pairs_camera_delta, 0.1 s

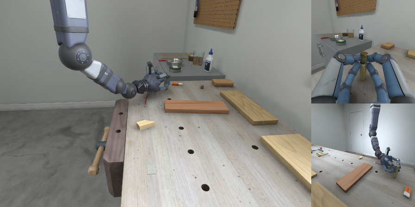R 51 -136 893, 67 -32 67, 53 84 -13, 21, tips 0 -18 145, 19 5 145, 3 19 145, -16 -3 144. Base. Camera 366, 2 -88 -47

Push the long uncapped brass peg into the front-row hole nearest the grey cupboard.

position x=+0 y=+0 z=+1 rotation rx=+0.1 ry=+0.0 rz=+0.0 grip=+1 thumb thumb_x=+0 thumb_y=-1 thumb_z=+0 index index_x=+1 index_y=+0 index_z=+0 middle middle_x=+0 middle_y=+1 middle_z=+0 ring ring_x=-1 ring_y=+0 ring_z=+0 | base forward=+0 left=+0 turn_left=+0.0
